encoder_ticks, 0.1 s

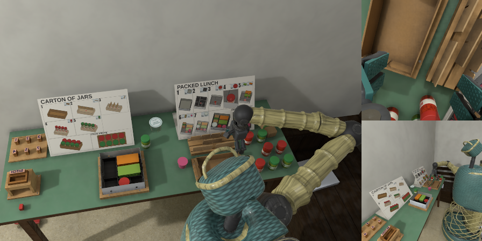R joints 125 79 71 140 -77 -93 -19, 463 -327 886, 5 0 -100, 98 -19 5, 104. Torso joints 452. Camera -251 374 2204, 56 -31 -77, -45 -89 3
3466,2945,2859,3642,1172,984,1837,104,452

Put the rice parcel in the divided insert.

3477,3014,2845,3605,1154,944,1735,104,452
